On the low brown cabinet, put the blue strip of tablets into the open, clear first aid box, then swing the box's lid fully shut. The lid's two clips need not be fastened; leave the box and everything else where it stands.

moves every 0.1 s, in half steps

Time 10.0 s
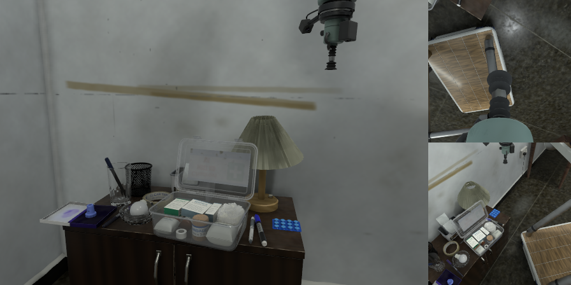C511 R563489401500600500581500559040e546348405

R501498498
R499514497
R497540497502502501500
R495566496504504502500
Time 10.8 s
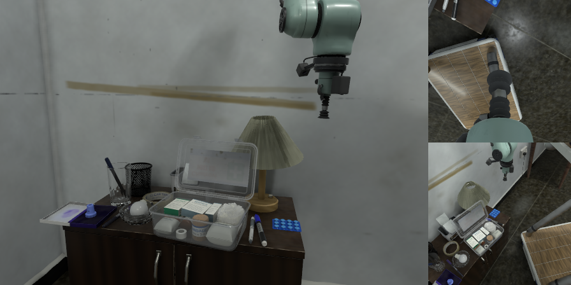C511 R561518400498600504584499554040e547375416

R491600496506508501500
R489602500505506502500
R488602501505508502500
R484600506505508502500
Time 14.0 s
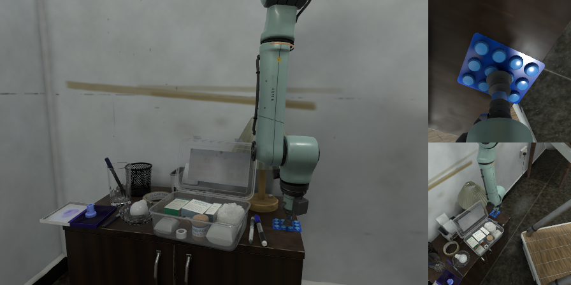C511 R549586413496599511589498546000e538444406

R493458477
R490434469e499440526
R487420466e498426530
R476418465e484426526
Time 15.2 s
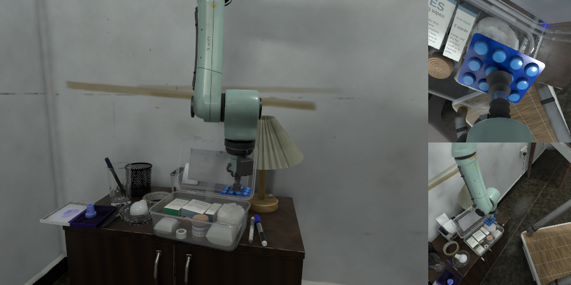C511 R512560404498600507592499539000e502418406

R402500508498508499500
R415500508498506499500
R436500506498504499500
R465500504
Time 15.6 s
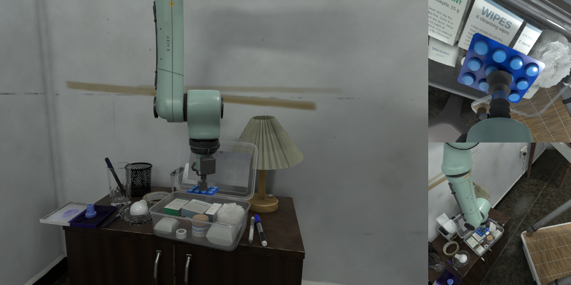C511 R493560406499600505594499534000e483419395

hold
hold
hold
R505518504504500502500
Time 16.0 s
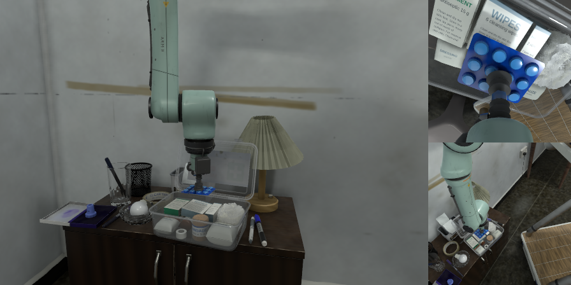C511 R492561406499600505594499534000e482419394

R505538509505500502500
R505542509505500502500
R504536506505500502500
R503528503
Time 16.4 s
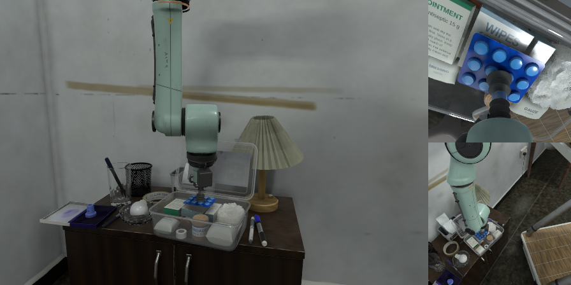C511 R493569408498600509594499534000e485428393

R502522501502500501530
hold
R501502498
hold
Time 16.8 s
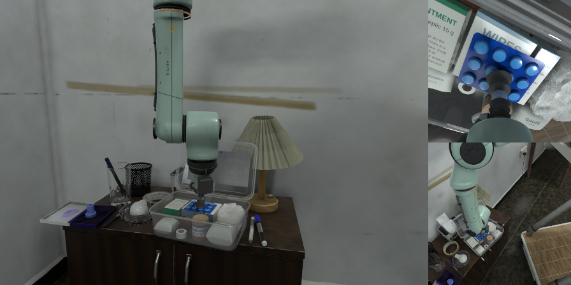C511 R493572408498600509594499534040e485431392

hold
hold
R500472500
R501444503
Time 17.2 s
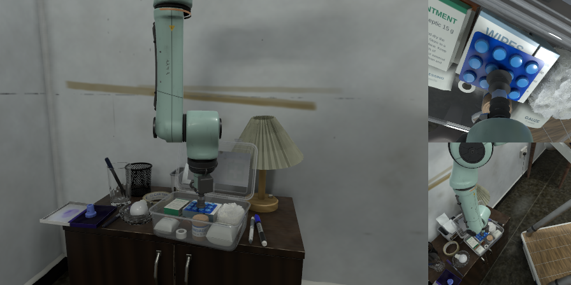C511 R493570408497600509594499534040e485429393

R503422512
R506410520
R510404531499500497500
R512404541500502496500
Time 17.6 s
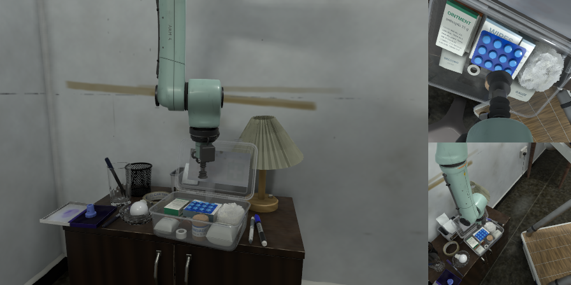C511 R494552413498600509594499534040e485410398

R513404545501502494500
R516406547501500494500
R517418554
R520434562502500496500
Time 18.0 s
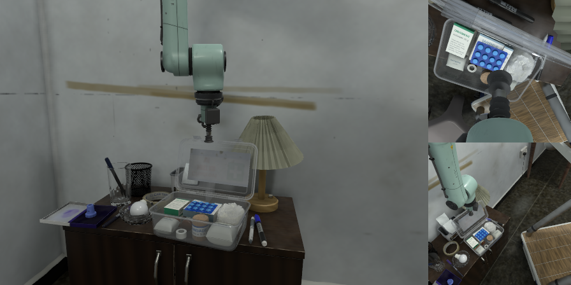C511 R498532424501600510594495534040e485392399

R523460572
R524486574
R522514563
R516534547
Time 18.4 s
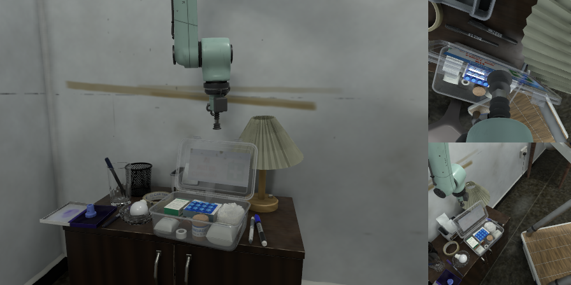C511 R503528439503599510594494533040e489393401

R508550521
R501554498501500498500
R492540474
R486520454
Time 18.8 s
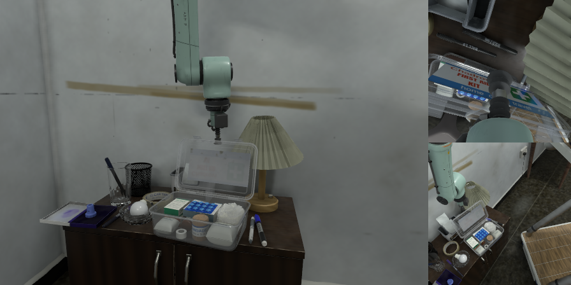C511 R503539440504599510594493534040e488404401

R482504443
R480496438
R480496436
R479502434
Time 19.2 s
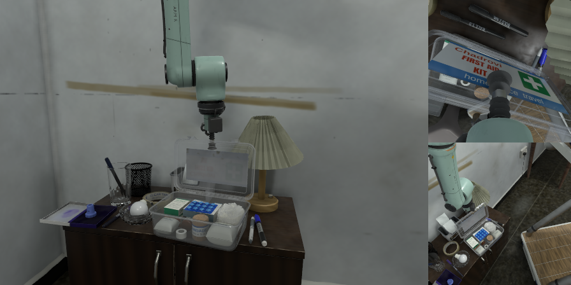C511 R499540427504599510594493533040e483401398

R479510434
R480518436
R481532441
R482544443
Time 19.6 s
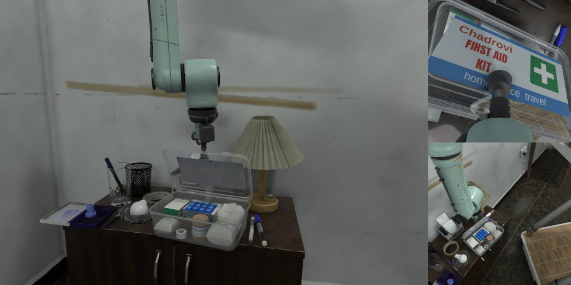C511 R494544413504599510594493534040e478404393

R484560449
R486572454
R491574467
R494570480
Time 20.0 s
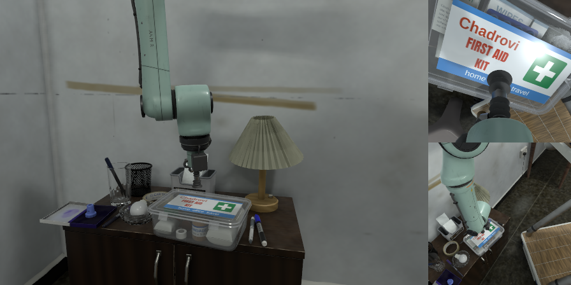C511 R491560404504599510594493533040e474419387

R497556488
R499540493
R499520497
R501506498
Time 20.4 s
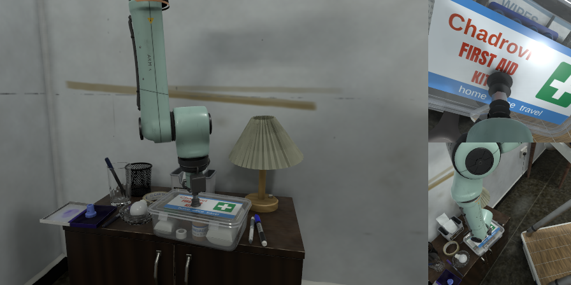C511 R490569402504599510594493534040e474429383

hold
hold
R498468495
R496436489
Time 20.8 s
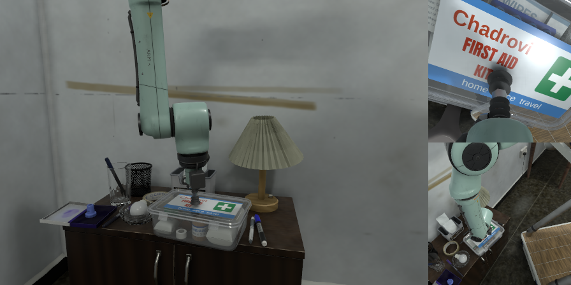C511 R490565401504599510594493534040e474427384

R496418480
R493412473e493410516
R489418466e491418509
R491434467e487436499
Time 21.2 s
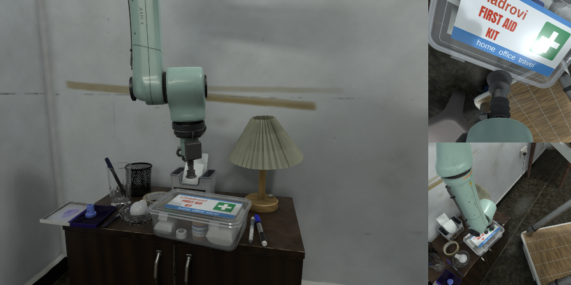C511 R488547395503599511594493534040e472408388

R494462480e491466496
Re495490496
hold
hold
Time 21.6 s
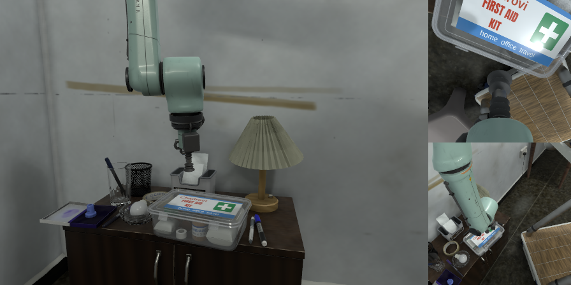C511 R487544394504599510594493533040e471404387

hold
hold
hold
hold
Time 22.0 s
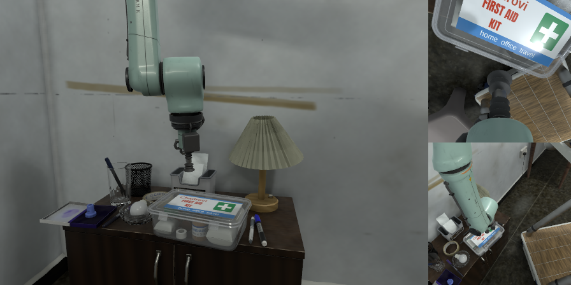C511 R487544394504599510594493533040e471404387

R501498498
hold
hold
hold
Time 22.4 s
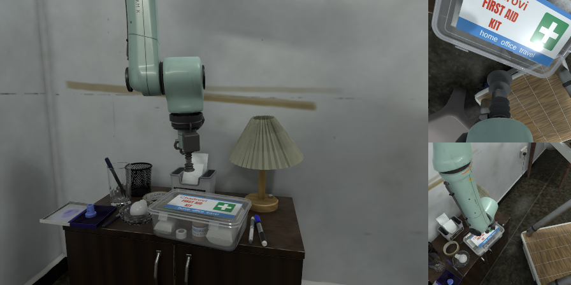C511 R487544394504599510594493534040e471404387

done
